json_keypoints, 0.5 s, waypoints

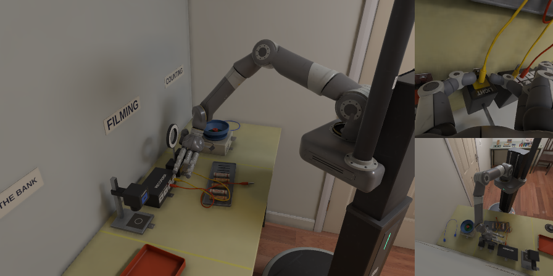R 597 371 27, -15 48 -87, -67 60 44, 25, tips 0 -27 158, 30 116 164, 0 21 160, -30 119 162. Base. Camera -378 960 834, 70 -52 -49, -60 -80 -1
{"arm": {"points": [615.0, 313.5, 130.8, 612.2, 357.5, 16.9, 582.0, 384.3, 36.9], "thumb": [0.0, -27.3, 157.8], "index": [30.3, 116.4, 164.1], "middle": [0.0, 21.0, 160.1], "ring": [-30.3, 118.8, 161.9]}, "base": [0.0, 0.0, 0.000]}

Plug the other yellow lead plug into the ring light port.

{"arm": {"points": [600.8, 304.3, 129.3, 596.0, 345.9, 14.9, 568.1, 371.9, 33.4], "thumb": [0.0, -24.8, 157.8], "index": [30.3, 124.8, 157.0], "middle": [0.0, 21.6, 160.0], "ring": [-30.3, 124.4, 157.2]}}
